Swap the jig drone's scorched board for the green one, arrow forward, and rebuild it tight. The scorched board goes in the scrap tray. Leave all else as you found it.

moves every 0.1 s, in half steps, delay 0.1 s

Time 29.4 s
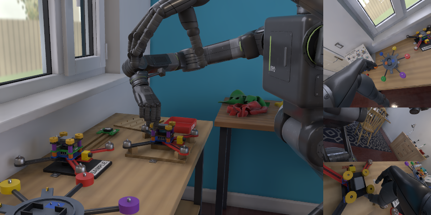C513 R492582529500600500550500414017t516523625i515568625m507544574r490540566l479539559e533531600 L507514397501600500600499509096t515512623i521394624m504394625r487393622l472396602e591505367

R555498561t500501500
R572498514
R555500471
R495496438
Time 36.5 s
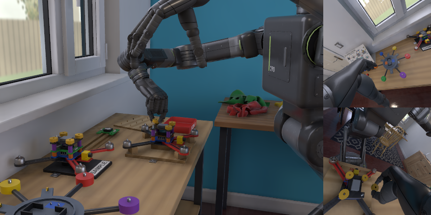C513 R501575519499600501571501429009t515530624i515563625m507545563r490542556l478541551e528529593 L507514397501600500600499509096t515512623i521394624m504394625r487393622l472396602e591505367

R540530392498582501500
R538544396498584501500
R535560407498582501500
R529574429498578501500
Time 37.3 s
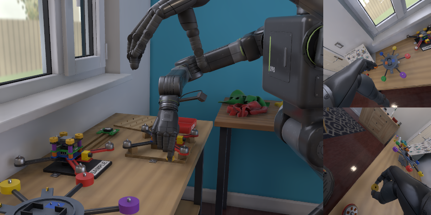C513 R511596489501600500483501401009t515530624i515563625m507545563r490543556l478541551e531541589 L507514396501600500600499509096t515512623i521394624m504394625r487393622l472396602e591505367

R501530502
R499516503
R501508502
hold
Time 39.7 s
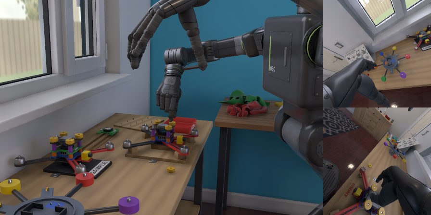C513 R513574536500600500477500403022t515521624i515572625m506543574r490540565l478539559e556523626 L507514397501600500600499509096t515512623i521394624m504394625r487393622l472396602e591505367

R502524547
R500534525500500500500e514496508
R500530509e504500502
R499520503
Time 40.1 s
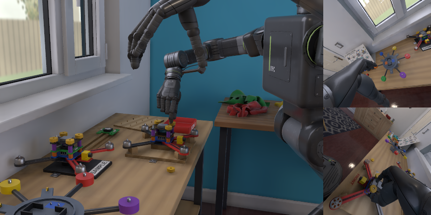C513 R513580542500600500477500403022t515521624i515572625m506543574r490540566l478539559e561523629 L507514397501600500600499509096t515512623i521394624m504394625r487393622l472396602e591505367

R500510500
R502506499
hold
hold
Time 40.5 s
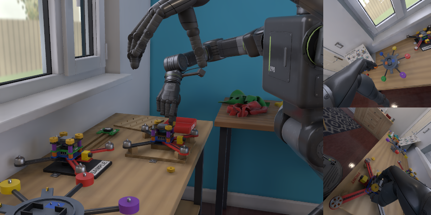C513 R514582542500600500477500403022t515521624i515572625m506543574r490540566l478539559e561523629 L507514397501600500600499509096t515512623i521394624m504394625r487393622l472396602e591505367

hold
Rt500505500i500495500
hold
Rt500505500i500495500
Rt500504500i500495500
Rt500504500i500495500
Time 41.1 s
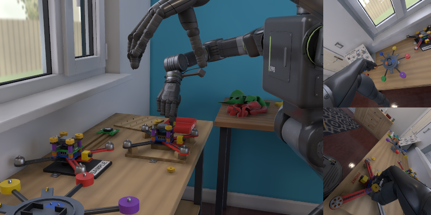C513 R514582542500600500477500403015t515526624i515568625m506543574r490540566l478539559e561523629 L507514397501600500600499509096t515512623i521394624m504394625r487393622l472396602e591505367

Rt500504500i500495500
Rt500503499i500496499
Rt501508497i501491497m500500498r500500498l501500499
Rt501514496i502486495m500500497r500500497l501500497
Rt501515496i502485495m500500497
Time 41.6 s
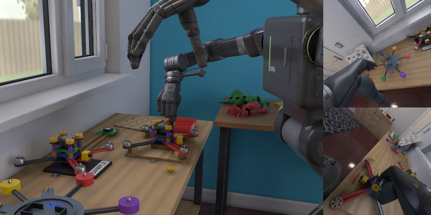C513 R514582542500600500477500403009t515529624i515564625m506544572r490540564l479539558e561523629 L507514397501600500600499509096t515512623i521394624m504394625r487393622l472396602e591505367

R499498503500480500500t501515496i502485495m500500497r500500497l501500497
R499498503500444500500m500500497r500500497
R499498503500414500500t501516495i503484495m500500497r500500497l500500498
R498498501500396500500t500517495i503482494m500500497r500500497l500500498
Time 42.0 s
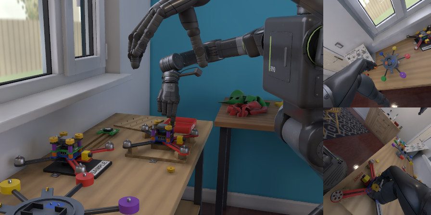C513 R514582542500600500500500400009t516530624i515563625m506544569r490540561l479540555e559524627 L507514397500600500600500509096t515512623i521394624m504394625r487393622l472396602e591505367

R500498500500386500500t500519494i503481493m500500497l500500498
R500498500500382500500i503480493m500500497r500501497l500501498e420512428
R500498500499392498500m500500497l500501498
R500498500500430500500
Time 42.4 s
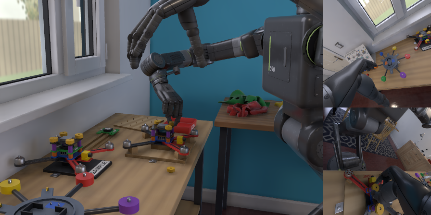C513 R513582542500600500575500434008t517530624i515563625m506544565r491541557l479540552e542528613 L507514397500600500600499509096t515512623i521394624m504394625r487393622l472396602e591505367

R502498499500470500500m500501498r499501499l500501499
hold
Rt498516495i503483495r499501499l500501499
Rt497510497i502490497
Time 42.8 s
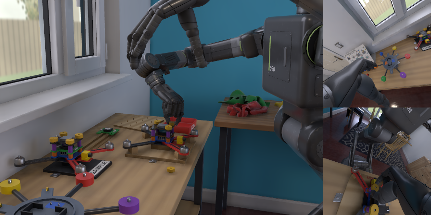C513 R513582542500600499583500445009t517530624i515563625m506545563r490542556l478542551e540528611 L507514397501600500600499509096t515512623i521394624m504394625r487393622l472396602e591505367

Rt499505499i501495499
Rt501500500i500500499l500499501
R500500500500524500500t501500500i500501500r500500501
R501500502500560500500t500499500i500501500
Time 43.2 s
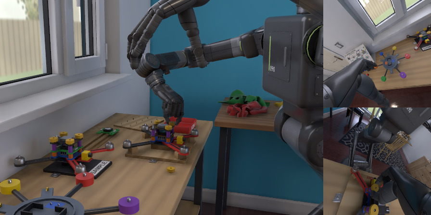C513 R513582542500600500580500441012t517528625i516564625m506545563r490542556l478541552e541528611 L507514397501600500600499509096t515512623i521394624m504394625r487393622l472396602e591505367

R488498507500572500500t500499500i500502500
R467498512500558500500
R482498524500532500500e520488523
R529498543
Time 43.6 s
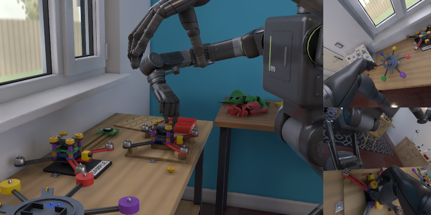C513 R510582544500600500552499414017t517527624i515572626m506545563r490542557l478541552e546528617 L507514397500600500600500509096t515512623i521394624m504394625r487393622l472396602e591505367

R564498528i501493499
R567500488i502487498
R522500449t500499500m500499502r500499501l501500501
R465500435500500500500t499499500i500501500m500499506r500500502l500500503
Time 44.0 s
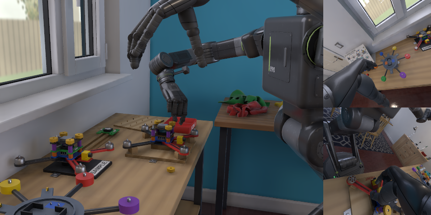C513 R519582543500600500551500414013t517527624i515565624m507545563r490541557l478541552e551527621 L508513397500600500600500509096t515512623i521394624m504394625r487393622l472396602e591505367

R434498468t498499500m500499504r500499506l501499503
R435498519m500500506l500499502
R474498552t486507499m500500505r500499504l500500502e513486515
R535500565t495503499r500500502l500500502
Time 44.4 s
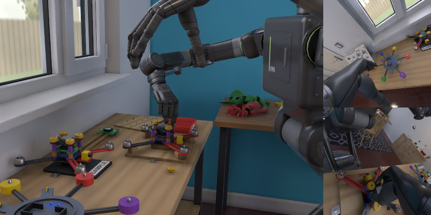C513 R509582543500600500550500413016t516525625i515568625m507543571r490540563l478540555e546528617 L507514397501600500600499509096t515512623i521394624m504394625r487393622l472396602e591505367

R570496534t499501500i500500501m500500502r500500502
R572500489i502490499l501500502
R522498449m500500501
R464500436i500499500m500500501r500500501
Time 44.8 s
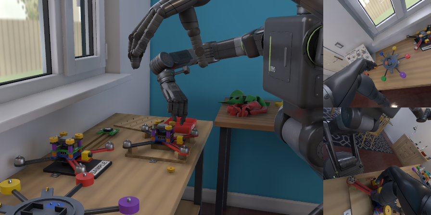C513 R520582544500600500550500414015t514526624i515568625m507543572r490540565l478540558e552526623 L508513397500600500600500509096t515512623i521394624m504394625r487393622l472396602e591505367

R432500469m500500501l500499501
R432498518
R476498551
R536498564t497503499l501500501e550480548
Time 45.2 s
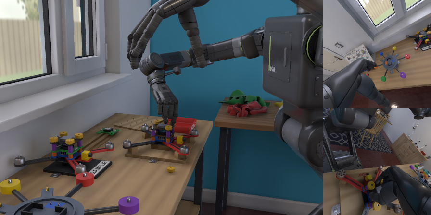C513 R509582543500600500550500414016t515525625i515568626m507543573r490540566l478539559e546528617 L507514396501600500600499509096t515512623i521394624m504394625r487393622l472396602e591505367

R570498534
R569500488
R522498449t501499500i501494499m499500501
R464500436i500499499
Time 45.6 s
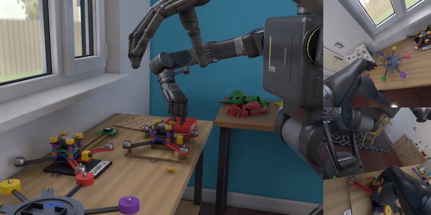C513 R520582542500600500550500414014t515526624i515568626m506543574r490540566l479539560e551527621 L508513397500600500600500509096t515512623i521394624m504394625r487393622l472396602e591505367

R432498469
R432498518t493502500
R476498551t489508499
R537498566t496503499e550480548
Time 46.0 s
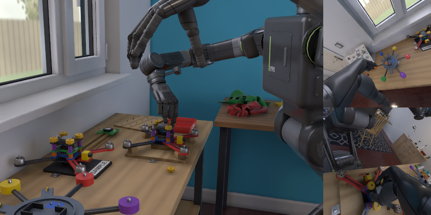C513 R509582541500600500550500414016t516524625i515568625m506543574r490540566l479539560e545529616 L507514397501600500600499509096t515512623i521394624m504394625r487393622l472396602e591505367

R570498534t500501500
R569500488i502490499
R521498447
R462498437i500499500
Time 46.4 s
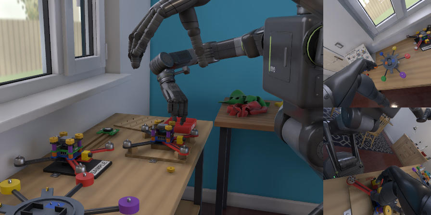C513 R520582542500600500550500414015t515526624i515568625m506543574r490540566l479539560e551527621 L508513397500600500600500509096t515512623i521394624m504394625r487393622l472396602e591505367

R432500469
R434498517
R476498551
R536498564t496503499
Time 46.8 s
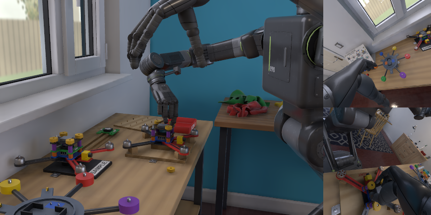C513 R509582541500600500550500414016t516525625i515568625m506543574r490540566l479539560e545529616 L507514397501600500600499509096t515512623i521394624m504394625r487393622l472396602e591505367

R570498534t499501500e551482545
R570500490i502490499
R521498447
R464500436i500498500
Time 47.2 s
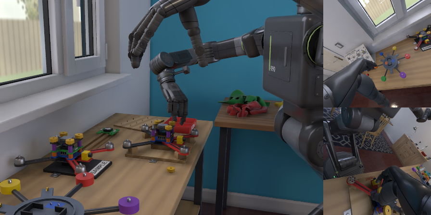C513 R520582543500600500550500414014t515526625i515568625m506543574r490540566l479539560e551527621 L508513397500600500600500509096t515512623i521394624m504394625r487393622l472396602e591505367

R431498468
R432498518t493501499
R476498551t489507499
R537500566t496503499
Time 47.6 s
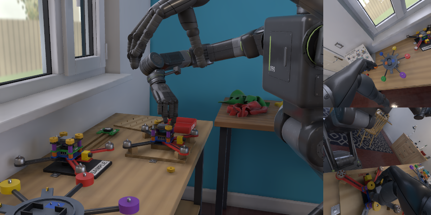C513 R509582543500600500550500414016t515525624i515568625m506543574r490540566l479539560e546528617 L507514396501600500600499509096t515512623i521394624m504394625r487393622l472396602e591505367

R560498553t499501500
R543500535
Rt501500500i501494499
Ri500499500
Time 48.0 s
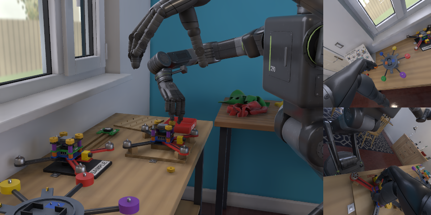C513 R517581550500600500550500414015t514526624i516568625m506543574r490540566l479539560e554527623 L508513397500600500600500509096t515512623i521394624m504394625r487393622l472396602e591505367

hold
hold
R504498495
R519498473e490496494
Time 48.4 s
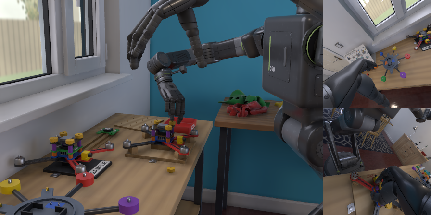C513 R516582549500600500550500414015t515526624i516568626m506543574r490540566l479539560e554527623 L507514397501600500600499509096t515512623i521394624m504394625r487393622l472396602e591505367

R527498446
R492498433
R450498443
R432498493
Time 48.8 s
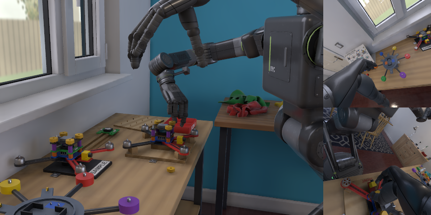C513 R517582540501600501551500414016t521524625i516568626m506543574r490540566l479539560e549527620 L507514397500600500600500509096t515512623i521394624m504394625r487393622l472396602e591505367

R444498534t490503500
R500498560t489507499
R553498557t497502500
R573498516
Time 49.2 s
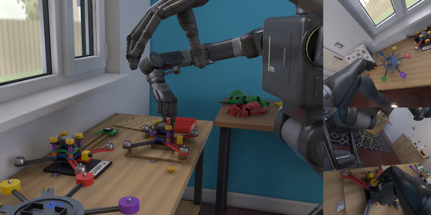C513 R513581546500600500550500414019t514526624i514577626m506543574r490540566l479539560e550527621 L507514396501600501600499509096t515512623i521394624m504394625r487393622l472396602e591505367

R555500471t501500500i501490499e505496504
R498500439
R445498444i500499500
R430498489
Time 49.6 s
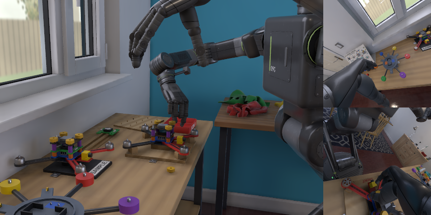C513 R518582540500600500550500414016t520525625i515568625m506543574r490540566l479539560e550527620 L508513397500600500600500509096t515512623i521394624m504394625r487393622l472396602e591505367

R444498534
R502500561500498500500t491507499
R553498557t498502500
R575498515t501500500
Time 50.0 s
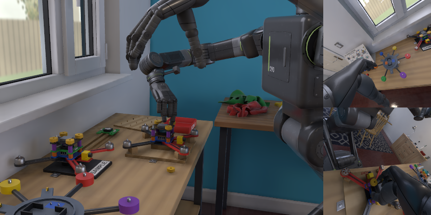C513 R513581546500600500551500414019t514526624i514577626m506543574r490540566l479539560e550527621 L507514396501600501600499509096t515512623i521394624m504394625r487393622l472396602e591505367

R555500471i501490499e506496506
R498500439i500497499
R445500444
R430498489
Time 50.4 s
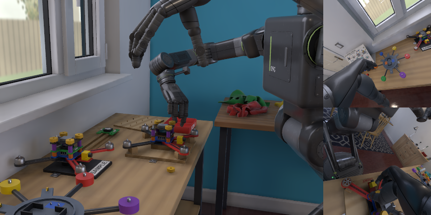C513 R516582539501600501551500414018t525522625i515567625m506543574r490540566l479539560e547528618 L508514397500600500600500509096t515512623i521394624m504394625r487393622l472396602e591505367

R445498533i500501500
R504498560t492507499
R556498558t498502499
R576498517
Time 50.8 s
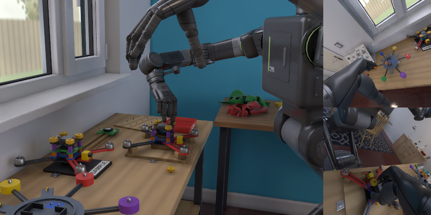C513 R513581546500600500551500414019t514526624i514577626m506543574r490540566l479539560e550527621 L507514396501600501600499509096t515512623i521394624m504394625r487393622l472396602e591505367

R553500472t501499500i502490499
R497500437i500496500e461508467
R445500444i499499500
R430498489i499500500
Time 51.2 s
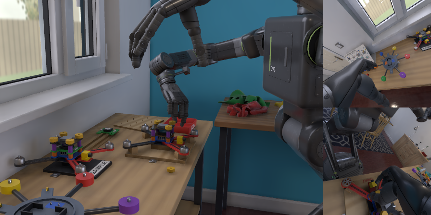C513 R516582539501600501551500414019t525521625i515568625m506543574r490540566l479539560e547528618 L508513397500600500600500509096t515512623i521394624m504394625r487393622l472396602e591505367

R445498533t490505500
R505498562t493507499
R556498558t498502500
R573498516t500501500
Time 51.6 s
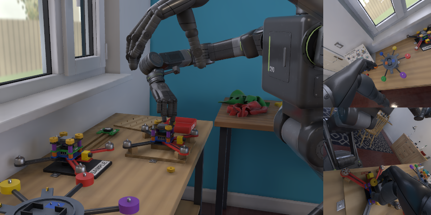C513 R511581545500600500551500414019t514526624i513576626m506543574r490540566l479539560e547528618 L507514396501600501600499509096t515512623i521394624m504394625r487393622l472396602e591505367

R553500472t501500500i502490499
R498498439i501497500e461508467
R447500443i500499500e442508450
R429498488
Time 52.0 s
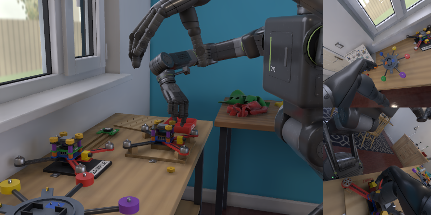C513 R518581540501600501551500414016t520525625i516568626m506543574r490540566l479539560e550528620 L508514397500600500600500509096t515512623i521394624m504394625r487393622l472396602e591505367

R445498533
R504498560t492507499
R554498559t499502500
R574500518
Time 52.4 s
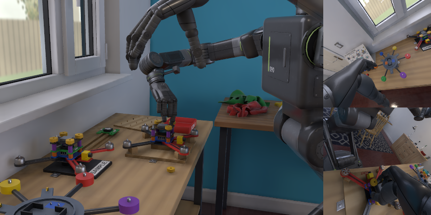C513 R511581545500600500551500414018t514526624i513576626m506543574r490540566l479539560e547528618 L507514396501600501600499509096t515512623i521394624m504394625r487393622l472396602e591505367

R555500471t501499500i502490499
R498498439i500497500
R447498443i500499500
R430498489e462500466
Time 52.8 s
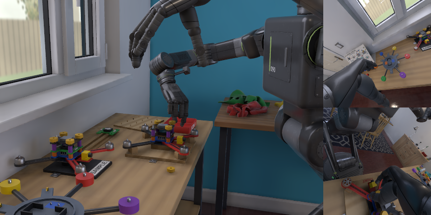C513 R516581539501600501551500414019t524521625i515568626m506543574r490540566l479539560e547529618 L508513397500600500600500509096t515512623i521394624m504394625r487393622l472396602e591505367

R445498533t490505499
R503500563t496506499
R553500564t499502500
R560498544
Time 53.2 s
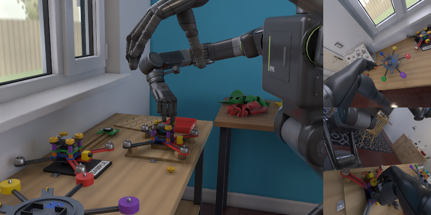C513 R513581546501600500551500414019t514526624i514577626m506543574r490540566l479539560e550527621 L507514396501600501600499509096t515512623i521394624m504394625r487393622l472396602e591505367

R528498525t501500500i501490498
Ri500497499
hold
Ri499501500
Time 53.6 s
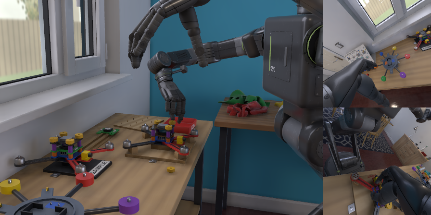C513 R517581550500600500551500414014t515526624i515567625m506543574r490540566l479539560e554526623 L507514397501600500600499509096t515512623i521394624m504394625r487393622l472396602e591505367

hold
R504498495
R518498471
R525500447
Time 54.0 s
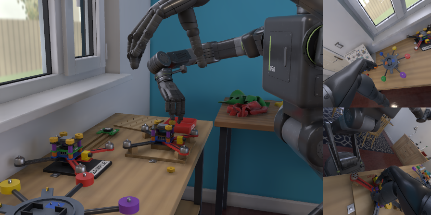C513 R518581548500600500551500414015t515526624i515568625m506543574r490540566l479539560e553527623 L507514397501600500600499509096t515512623i521394624m504394625r487393622l472396602e591505367

R492500433
R448498444e445510451
R432498490e461500467
R443496530
